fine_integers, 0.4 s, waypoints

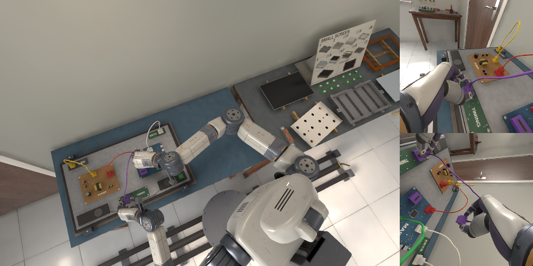R 597 175 230, 69 -22 -69, 37 92 8, 10, tips 15 30 124, 15 66 125, 7 45 62, -10 43 56, -22 42 51. L 520 368 80, 64 -23 -74, -35 -94 -1, 10, tips 15 -29 124, 15 -64 125, 7 -45 63, -10 -43 56, -22 -42 51. Base. Camera 256 198 1166, 23 -28 -93, -70 -71 4
59680,17495,23036,4838,22892,-1003,991,1481,3043,12402,1480,6551,12547,672,4516,6230,-983,4307,5602,-2188,4206,5076,51976,36757,7968,27706,-5045,10832,1032,1498,-2912,12399,1505,-6417,12515,667,-4472,6286,-1029,-4283,5604,-2201,-4211,5070,0,0,0

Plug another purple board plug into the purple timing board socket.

59676,17535,23111,4841,22892,-999,0,1684,5131,11704,1794,4521,11902,671,4443,6291,-992,4331,5599,-2153,4208,5065,51976,36757,7568,27710,-5038,10818,0,1669,-4897,11727,1816,-4464,11812,666,-4475,6279,-1064,-4232,5586,-2161,-4212,5058,-6,-27,-5
